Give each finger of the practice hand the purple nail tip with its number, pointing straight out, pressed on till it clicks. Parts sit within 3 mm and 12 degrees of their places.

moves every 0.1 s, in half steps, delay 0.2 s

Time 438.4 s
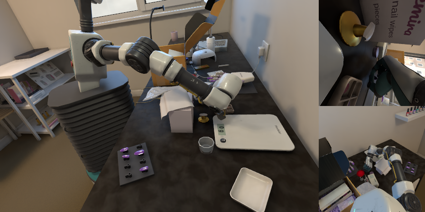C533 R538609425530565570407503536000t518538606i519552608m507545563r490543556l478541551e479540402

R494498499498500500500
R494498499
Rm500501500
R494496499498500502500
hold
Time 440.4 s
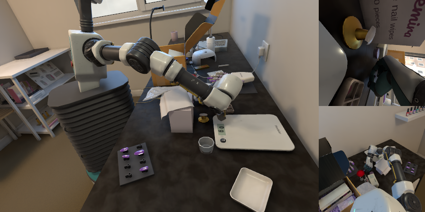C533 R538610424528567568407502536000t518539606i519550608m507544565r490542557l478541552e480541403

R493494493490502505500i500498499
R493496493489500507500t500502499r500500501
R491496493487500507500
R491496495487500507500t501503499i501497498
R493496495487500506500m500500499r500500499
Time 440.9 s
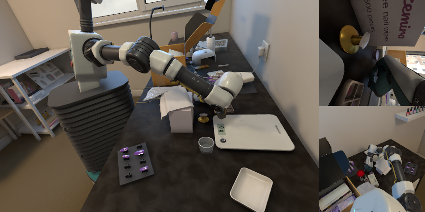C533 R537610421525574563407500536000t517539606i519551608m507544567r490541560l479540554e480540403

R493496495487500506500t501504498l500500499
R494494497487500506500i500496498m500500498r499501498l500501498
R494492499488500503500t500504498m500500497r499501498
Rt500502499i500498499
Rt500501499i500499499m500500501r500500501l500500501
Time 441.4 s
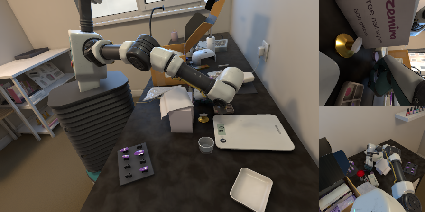C533 R536610419521581554407500536000t518540606i520550607m507544566r490542559l479540553e480539403

hold
R494496501500500500500m500500503r500499502l501499502
Rl501499501
Rm500500502
R496490504496500502500t500500499i500500499r500500501l500500501
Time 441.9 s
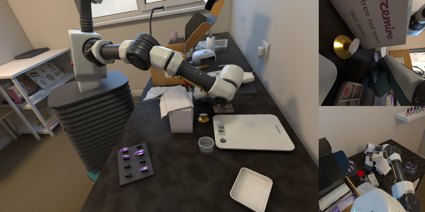C533 R536610419521583552407500536000t517539606i519551607m507544566r490542560l479541554e480538403

R496484504490500503500t500497500i499505500m500499503r500500502l500500502
R502482514483500506500t500493501i499510501m499500505r500500504l500499504
R509484529475500507500t500493501i498511501m499500505l500499504
R512488537471500507500m500500504l501499503
R510492535470500505500m500500502r500500502
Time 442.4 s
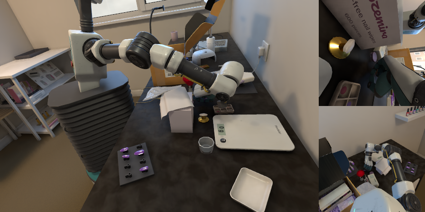C533 R537609420518587545407500536001t517535606i518558608m506543571r490541563l478539557e482535405

R504496522480500504500i500501500
R499496510490500501500r500499501
Rr500499501
hold
hold
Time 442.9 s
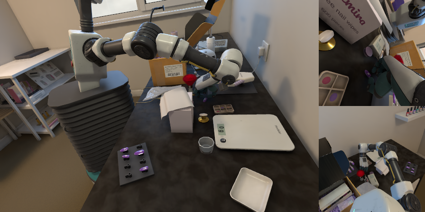C533 R539608426515595529407503536007t517531606i518563608m506544574r490541565l479539559e484531410

hold
hold
hold
hold
hold
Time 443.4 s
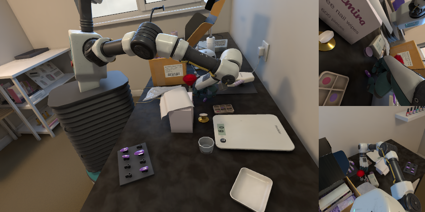C533 R539608426515595529407504536007t517531606i518563608m506544574r490540566l479539559e484531410

hold
hold
hold
hold
hold
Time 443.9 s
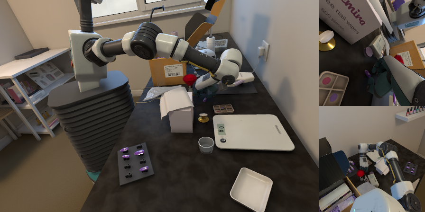C533 R539608426515595529407504536007t517531606i518563608m506544574r490540566l479539559e484531410

hold
hold
hold
hold
hold
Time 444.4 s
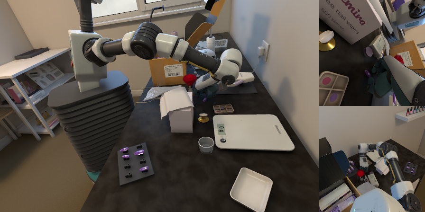C533 R539608426515595529407504536007t517531606i518563608m506544574r490540566l479539559e484531410

hold
hold
hold
hold
hold
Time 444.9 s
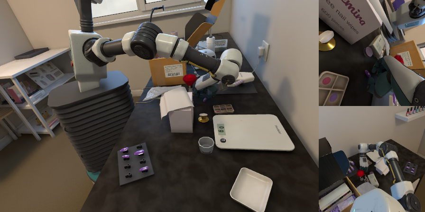C533 R539608426515595529407504536007t517531606i518563608m506544574r490540566l479539559e484531410

R496496500498516502500
R496498500494530505500
R494500499492538505500
R494500499492534503500
R494502501494524503500
R496502500496514502500
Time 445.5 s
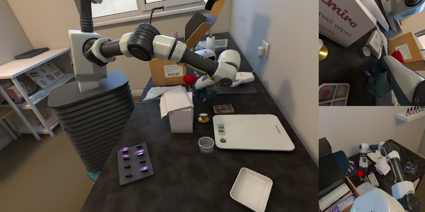C533 R539609425517596522415503553007t517531606i518563608m506544574r490540566l479539559e482531407

R498504500
R496502500500502500500
R496500500
hold
R496498500
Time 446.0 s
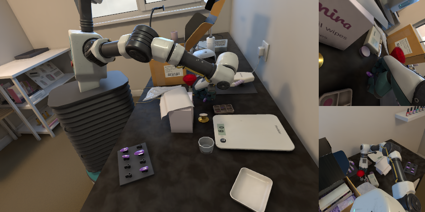C533 R539611425518597519421503561007t517531606i518563608m506544574r490540566l479539559e480532405

hold
hold
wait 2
Rt500505500i500495500
hold
hold
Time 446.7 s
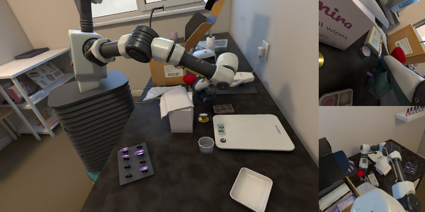C533 R539611425518597519421503561006t517532606i518562608m506544574r490540566l479539559e480532405

Rt500499500i500497500
Rt501499499i501498498
Rt501501498i501496497m500500497r500500497l500500498
hold
Rt500503499i500496499m500500497r500500497l501500497
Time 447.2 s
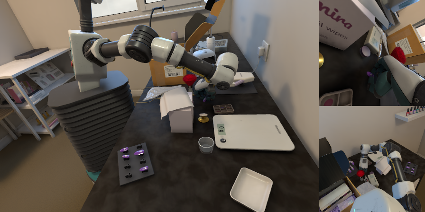C533 R539611425518597519421503561003t518534606i518558608m506544574r490540566l479539559e480532405

Rt500503499m500500497r500500497l501501497
Rm500500497
Rt500504498m500500497r500500497l500500498
Rt500505498m500500497r500500497l500500498
Ri500497499m500500497l500501498
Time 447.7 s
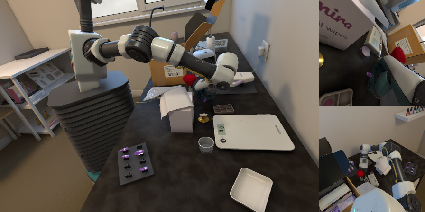C533 R539611425518597519421503561001t518534606i519556607m506544569r490540561l479540555e480532405

hold
Rt501504498m500501498r500501499l500501499
hold
hold
Rr500501499
hold
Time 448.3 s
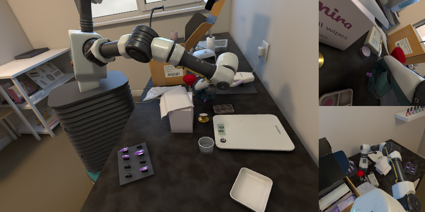C533 R539611425518597519421503561001t517534607i519556607m506544564r490541558l478541553e480532405

hold
Rt500502499i500499500
Rt500500499i500499500
Rt500498500i500502500r500499500
Rt500496501i499504500
Rt500496500
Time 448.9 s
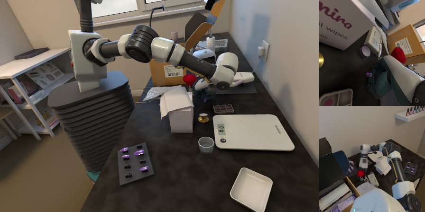C533 R539611425518597519421503561002t517534606i519556607m506545564r490542557l478541552e480532405

Rt500499500i499504500m500499502r500500502l500500502
Rm500499505r500500502
Ri499502501m500499507r500501504l500499505
Ri500501501m500500506r500500504
Rm500500502r500500504l500500503
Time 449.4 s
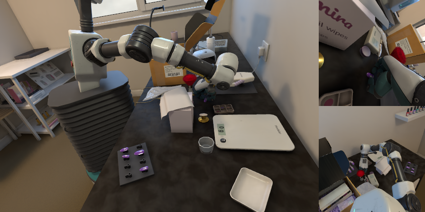C533 R539611425518597519421503561006t517531607i518561607m506543569r490541560l478540555e480532405

Rm500500502l500500502
Rm500500502r500500502
Rr500500502l501499502
Rm500500502
Rr500499501
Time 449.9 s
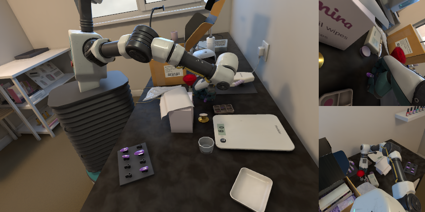C533 R539611425518597519421503561006t517531607i518562608m506543573r490541565l478540559e480532405

hold
hold
hold
hold
hold
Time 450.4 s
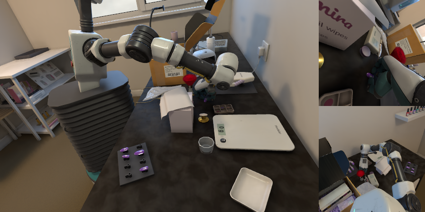C533 R539611425518597519421503561006t517531607i518562608m506543574r490540566l479539560e480532405

hold
hold
hold
hold
hold
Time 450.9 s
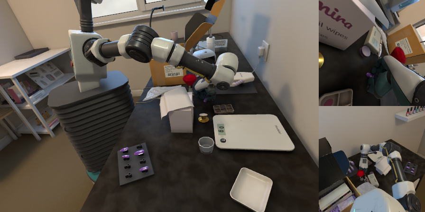C533 R539611425518597519421503561006t517531607i518562608m506543574r490540566l479539560e480532405

hold
hold
hold
hold
hold
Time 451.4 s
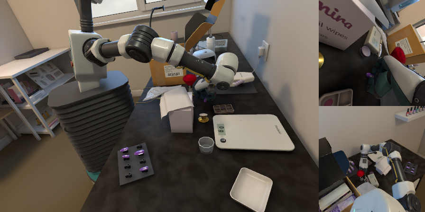C533 R539611425518597519421503561006t517531607i518562608m506543574r490540566l479539560e480532405

hold
hold
hold
hold
hold
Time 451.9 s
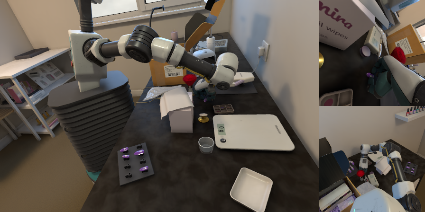C533 R539611425518597519421503561006t517531607i518562608m506543574r490540566l479539560e480532405

hold
hold
hold
hold
hold
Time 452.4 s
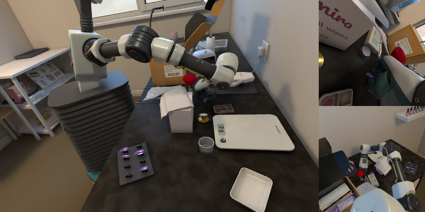C533 R539611425518597519421503561006t517531607i518562608m506543574r490540566l479539560e480532405

hold
hold
hold
hold
hold
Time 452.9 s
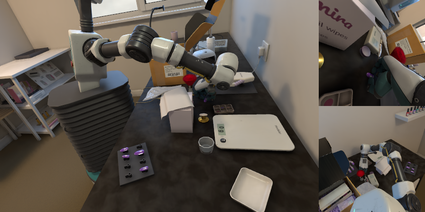C533 R539611425518597519421503561006t517531607i518562608m506543574r490540566l479539560e480532405

hold
hold
hold
hold
hold
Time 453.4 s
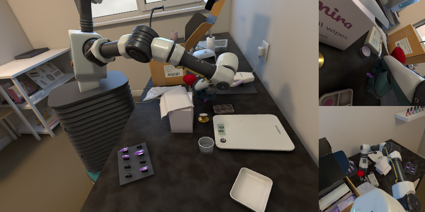C533 R539611425518597519421503561006t517531607i518562608m506543574r490540566l479539560e480532405

hold
hold
hold
hold
hold
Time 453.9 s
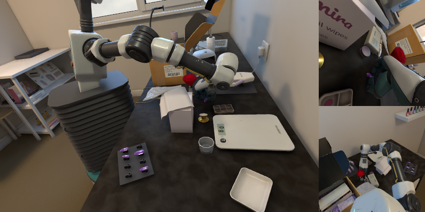C533 R539611425518597519421503561006t517531607i518562608m506543574r490540566l479539560e480532405

hold
hold
hold
hold
hold
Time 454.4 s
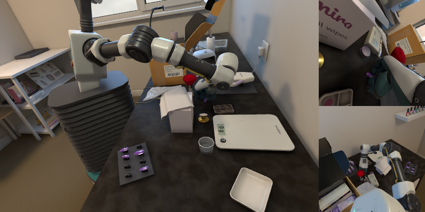C533 R539611425518597519421503561006t517531607i518562608m506543574r490540566l479539560e480532405

R498490500
R498486500
R498482500
R500482498
R504486496
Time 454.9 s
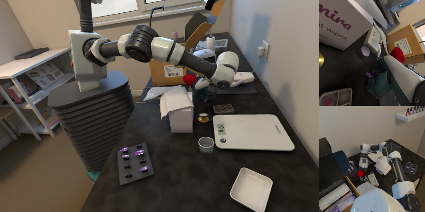C533 R539610425518597519421503561006t517531607i518562608m506543574r490540566l479539560e480531405

R507492493
R507496491
R507496491
R503498494
R498500498
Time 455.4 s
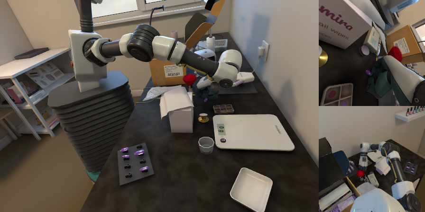C533 R542608423518597519421503561006t517531607i518562608m506543574r490540566l479539560e482532407

R494500501
R492500503
R492498503
R492498503i499501500
R492498503
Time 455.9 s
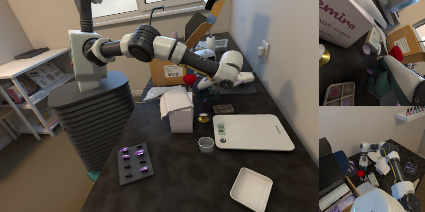C533 R541609422518597519421503561006t517531607i518562608m506543574r490540566l479539560e482532407

R492498503
R492498503
hold
hold
hold
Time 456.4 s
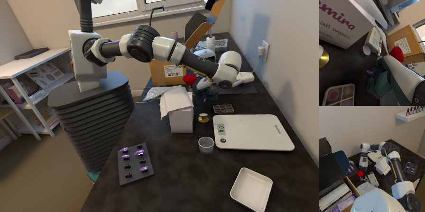C533 R541610423518597519421503561007t517531607i518563608m506543574r490540566l479539560e481532406

hold
R498496500
hold
R498496500
R498496500i500499500
hold
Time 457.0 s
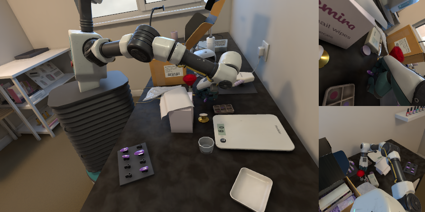C533 R541610423518597519421503561007t517531607i518563608m506543574r490540566l479539560e482532406

R498496500
hold
hold
hold
hold
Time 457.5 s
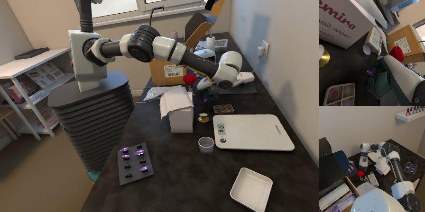C533 R541610422518597519421503561007t517531607i518562608m506543574r490540566l479539560e482532407

R498494500
hold
R498492500
R496490502
R492492505502496500500
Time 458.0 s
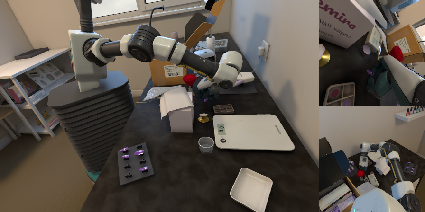C533 R541609422518597519421503561006t517531607i518562608m506543574r490540566l479539560e482532407

R489494507504490502500
R487498507504486502500
R487500507502486502500
hold
hold
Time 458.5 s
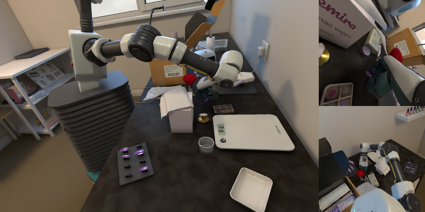C533 R540609424516596522417501555006t517531607i518562608m506543574r490540566l479539560e483532408

R496496500
hold
hold
hold
Rt500504500i500497500
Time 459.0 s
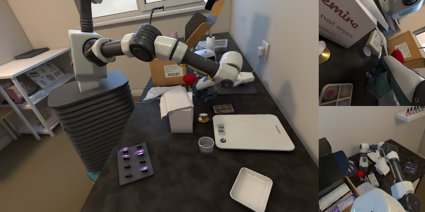C533 R539609424515596523415501553006t517531607i518562608m506543574r490540566l479539560e483532408

Rt500502499i500498499m500500499l500500499
Rt500503500i500497500m500501500l500500499
Rt500500499i500499499
Rt500501500i500499500m500500501l500500501
Rt500500499i500498499m499500500l501500500
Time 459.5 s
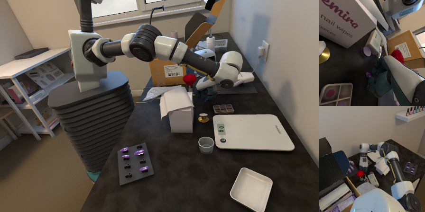C533 R539609424515596523415501553003t517534606i518560607m506543574r490540566l479539559e483532408

Rt500501501i500499501l500500501
Rt500501500i500499500m500500499l500500499
Ri500500501m501500500l500500501
Rm500500501
Rm500500501
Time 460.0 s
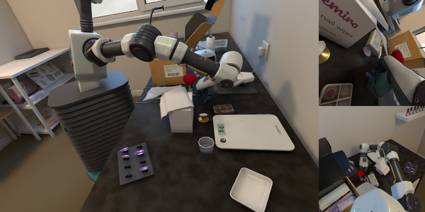C533 R539609424515596523415501553001t517535606i518559608m506543574r490540566l479539559e483532408

hold
hold
Rl500500499
hold
hold
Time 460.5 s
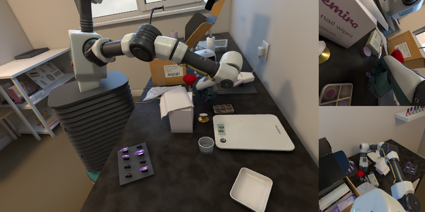C533 R539609424515596523415501553001t517536606i518559608m506543574r490540566l479539560e483532408

hold
hold
hold
R496492500
R496488500
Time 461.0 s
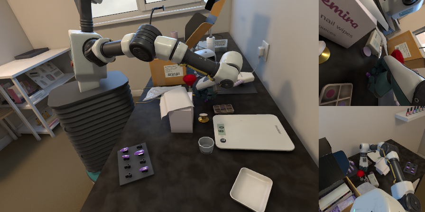C533 R539609424515596523415501553001t517536606i518559608m506543574r490540566l479539559e483532408

R500488500
R502490498
R506494495
R510496495
R506498497
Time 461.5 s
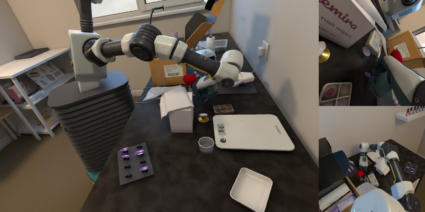C533 R540608423515596523415500553001t517536606i518559608m506543574r490540566l479539559e484532408

R502498498
R498498500500500500500
R496500500
R494500503
R492498501
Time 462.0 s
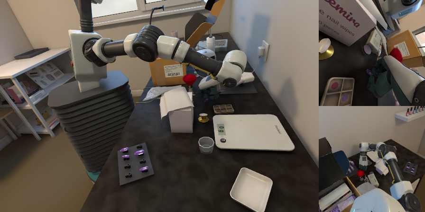C533 R542609422515596523415500553001t517536606i518559608m506543574r490540566l479539559e486534411

R490496503
R490498503
hold
R494496501
hold
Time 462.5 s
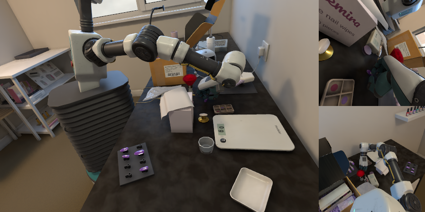C533 R541609423515596523415500553000t517536606i518559608m506543574r490540566l479539559e485533410

hold
hold
R494496503
hold
R494496503
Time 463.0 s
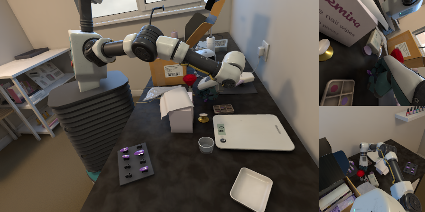C533 R541609423515596523415500553000t517536606i518559608m506543574r490540566l479539559e485533410

R494496503i499500499
hold
hold
Ri500500501
hold
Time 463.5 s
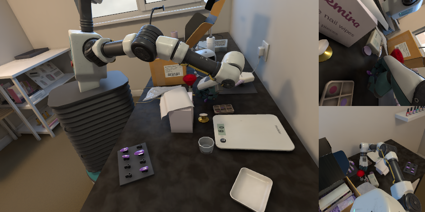C533 R541609423514596523415500553000t517536606i518559607m506543574r490540566l479539559e484533409

hold
R496494500
Ri500500499
R492494503502500502500
R490494505
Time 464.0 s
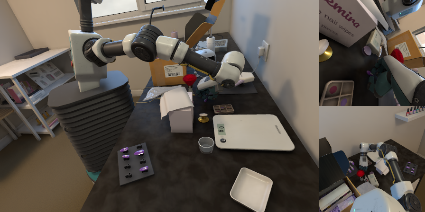C533 R541609423515596523415500553001t517536606i518559608m506543574r490540566l479539559e484533409

R490496505502500504500
R490498505
hold
hold
hold
